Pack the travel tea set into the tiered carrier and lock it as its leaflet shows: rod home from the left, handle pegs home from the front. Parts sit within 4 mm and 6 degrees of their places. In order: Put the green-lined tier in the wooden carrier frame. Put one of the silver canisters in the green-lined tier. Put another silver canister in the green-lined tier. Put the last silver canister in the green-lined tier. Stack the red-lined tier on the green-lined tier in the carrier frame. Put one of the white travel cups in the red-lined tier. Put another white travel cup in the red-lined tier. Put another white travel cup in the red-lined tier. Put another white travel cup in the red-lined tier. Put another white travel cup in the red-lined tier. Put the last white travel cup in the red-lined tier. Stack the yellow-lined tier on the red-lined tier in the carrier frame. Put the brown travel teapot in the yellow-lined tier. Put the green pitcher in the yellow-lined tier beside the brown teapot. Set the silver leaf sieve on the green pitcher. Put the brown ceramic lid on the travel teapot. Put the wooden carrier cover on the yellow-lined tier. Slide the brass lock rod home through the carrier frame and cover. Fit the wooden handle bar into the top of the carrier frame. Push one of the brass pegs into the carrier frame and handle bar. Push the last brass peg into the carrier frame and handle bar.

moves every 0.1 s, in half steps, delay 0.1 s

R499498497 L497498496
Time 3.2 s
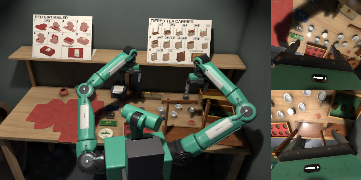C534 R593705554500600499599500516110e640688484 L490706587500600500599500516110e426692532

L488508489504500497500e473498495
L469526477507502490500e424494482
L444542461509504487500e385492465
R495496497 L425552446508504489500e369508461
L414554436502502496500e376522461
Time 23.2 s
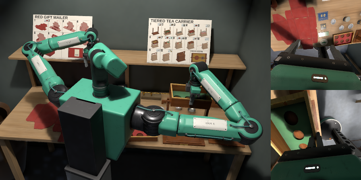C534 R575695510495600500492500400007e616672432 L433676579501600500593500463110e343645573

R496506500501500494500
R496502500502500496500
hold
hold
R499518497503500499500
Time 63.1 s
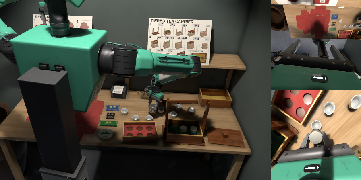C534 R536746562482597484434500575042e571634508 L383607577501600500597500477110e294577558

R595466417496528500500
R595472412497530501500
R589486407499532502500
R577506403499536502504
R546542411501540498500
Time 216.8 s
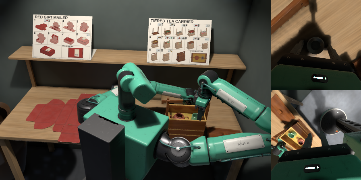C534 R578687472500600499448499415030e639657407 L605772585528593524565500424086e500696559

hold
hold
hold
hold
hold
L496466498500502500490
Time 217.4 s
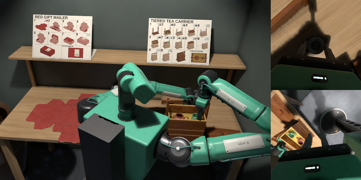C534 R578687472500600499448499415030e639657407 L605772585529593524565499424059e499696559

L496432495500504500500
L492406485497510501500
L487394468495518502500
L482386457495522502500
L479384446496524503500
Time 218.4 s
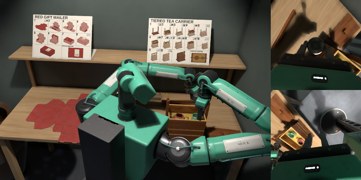C534 R578687472500600499448499415030e639657407 L597719556534593510534498406059e486667566

L471462385502522496500
L475498382504518497500
L484524387503516499500
L493536412502512501500
L498532440500508500500
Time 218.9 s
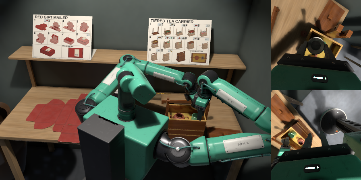C534 R578687472500600499448499415030e639657407 L592721531537593508521500402059e487662564

L499518468500506500500
hold
hold
hold
hold
hold
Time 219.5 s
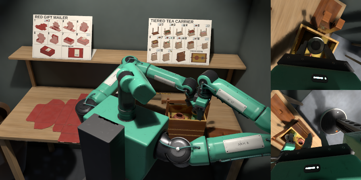C534 R578687472500600499448499415030e639657407 L593723527537593507518500402059e489663563

hold
L498512499500498500500
L500524500
L500528500
L497522501
L496512498
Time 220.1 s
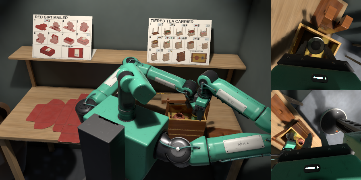C534 R578687472500600499448499415030e639657407 L593729527537593507519500402059e490665563

hold
hold
hold
L497498501500500500515
hold
hold
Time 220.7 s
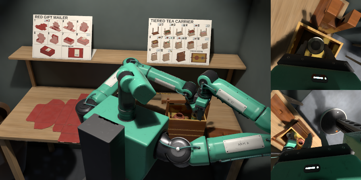C534 R578687472500600499448499415030e639657407 L593730527537593507519500402069e490666564

hold
L498482499
L498452499
L495428504498488499500
L489418512497470501500
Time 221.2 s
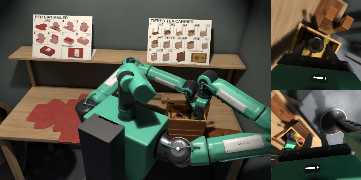C534 R578687472500600499448499415030e639657407 L593723527537593507520500402074e489662563

L486430522496450503466
L484452530495432504500e508452477
L482472533495420504500
L483480532495418504500
L484486530494416506500
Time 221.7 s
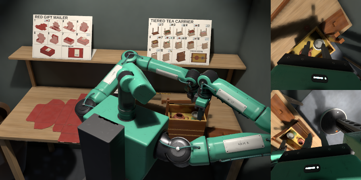C534 R578687472500600499448499415030e639657407 L590710534525594521570498429040e490650557

L486490526495418504500
L489496524495418504500
L491502520497420505500
L492504519497418505500
L495504518498420504500
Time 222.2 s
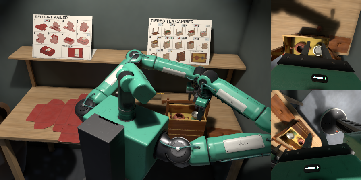C534 R578687472500600499448499415030e639657408 L587710542498596527600501505040e498649551

L496506516497418501500e531510476
L498506512498418499500e530512478
L499506515498416499500e529516479
L500506513499418497500e524520485
L501506512499420497500
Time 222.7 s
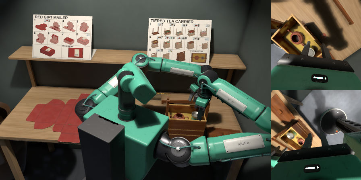C534 R578688472500600499448499415030e639657408 L588712546482597517573502568040e505652546

L502506513497418496500
L503506515498418495500
L504504514498420495500
L504506514497418494500
L504506514497420494500
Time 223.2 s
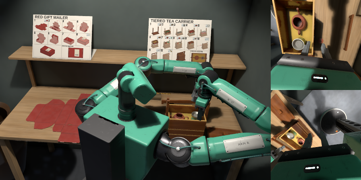C534 R578687472500600499448499415030e639657408 L590714550480598496498503600040e507657546

L505508516497418494500
L508512515497418494500
L509516516496418495500
L509518516495420497500e491512513
L509524516494420499500e491512513
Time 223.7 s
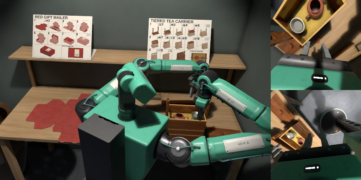C534 R578687472500600499448499415030e639657407 L592717554492598482435508575040e503660551

L508532515495418502500
L509542514495418504500
L510552515496418507500
L510562512496420507500
L509574509501418507500
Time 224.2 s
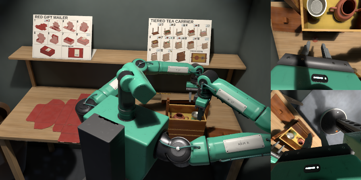C534 R578687472500600499448499415030e639657407 L596731558506597476400506501040e501665555

L507582508502420508500
L508588506504422509500
L507582504505432507500
L504562500504448505500
L500536500503468504500
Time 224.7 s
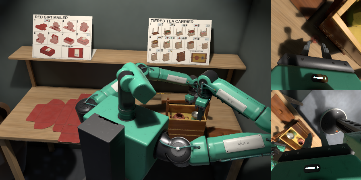C534 R578688472500600499448499415030e639657407 L599753560511598485420500440040e503671554

L497514501502486501500
hold
hold
hold
hold
hold
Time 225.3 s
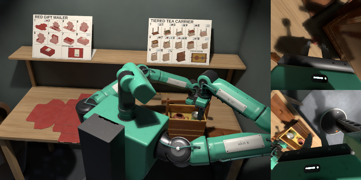C534 R578687472500600499448499415030e639657407 L599755560512598486424500435040e504672554

hold
L496520498e511512492
L495542497e513524493
L495550497e511544501
L496546500e506552506
L496542500e506544501
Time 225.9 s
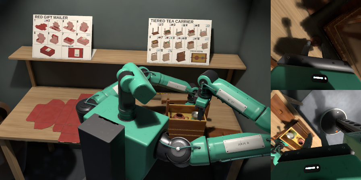C534 R578687472500600499448499415030e639657407 L598765560512598486424500435040e505678554

L496536498500500500500e509536496
L497520496e507524495
hold
hold
L497496501500500500468
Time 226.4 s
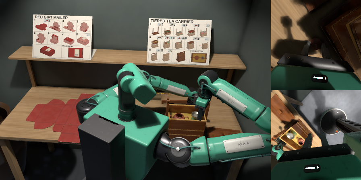C534 R578687472500600499448499415030e639657407 L598770560511598486424500435039e505682554

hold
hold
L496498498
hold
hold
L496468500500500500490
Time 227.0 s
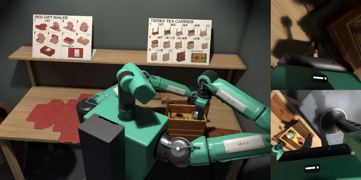C534 R578687472500600499448499415030e639657407 L598769560511598486424499435012e505682554

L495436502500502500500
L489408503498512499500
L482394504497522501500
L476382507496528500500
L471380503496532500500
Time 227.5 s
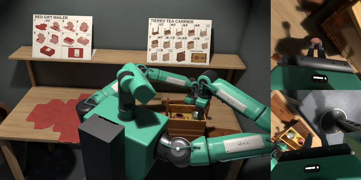C534 R578687472500600499448499415030e639657407 L595746561509598483416499446012e500669557

L463380496496536500494
L458384484498538499494
L449392468500542500494
L440406447500548500500
L433440421500552500500
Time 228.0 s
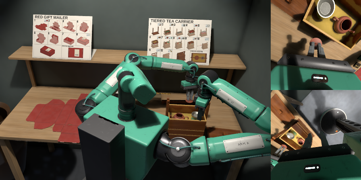C534 R578687472500600499448499415030e639657407 L582715552502598481401500487011e489652559

L433474405500552500500
L438510401500552500500e476482507
L444532409503548499500e486492506
L455538428503540499500e495502504
L466532454501530498500
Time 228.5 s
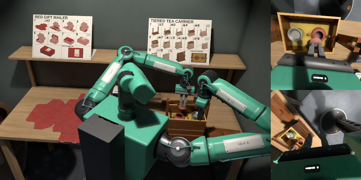C534 R578687472500600499448499415030e639657407 L569719531495599484404500526011e482647561

L482518479
L492506494500504500500
L496500498
hold
hold
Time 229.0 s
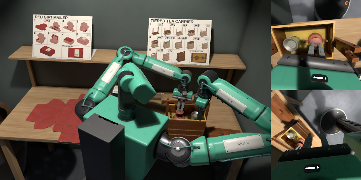C534 R578687472500600499448499415030e639657407 L567721528495599484406500533011e481647562

hold
hold
L498508499
L500518500501500498500
L500522500
L498520499501500498500
